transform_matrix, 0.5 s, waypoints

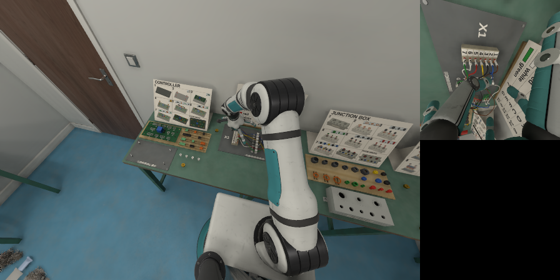R 645 182 986, 28 -27 -92, 67 -64 39, 87, tips 0 -8 147, 117 -38 125, 26 36 147, -60 82 137, -110 -35 131. Base. Camera 11 207 1760, 53 14 -83, 25 -97 0
matrix: 0.692 0.666 0.278 0.645 0.722 -0.638 -0.267 0.182 -0.001 0.386 -0.923 0.986; gripper: 0.087; thumb: 0.000 -0.008 0.147; index: 0.117 -0.038 0.125; middle: 0.026 0.036 0.147; ring: -0.060 0.082 0.137; little: -0.110 -0.035 0.131
base: 0.000 0.000 0.000

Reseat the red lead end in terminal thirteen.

matrix: 0.693 0.720 0.025 0.661 0.721 -0.693 -0.023 0.174 0.001 0.034 -0.999 0.971; gripper: 0.093; middle: 0.027 0.036 0.147; ring: -0.066 0.090 0.133; little: -0.111 -0.036 0.129
